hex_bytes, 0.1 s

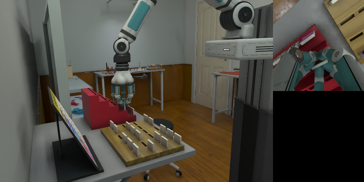R -67 251 899, 0 100 -4, -91 -2 -42, 12, tips 0 -12 145, 12 -6 146, 8 13 146, -7 12 146, -13 -6 146. Camera 324, -1 22 98, 100 3 0

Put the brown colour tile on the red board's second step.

801800800800800800FFF800800800800800800800800800800800800800800800
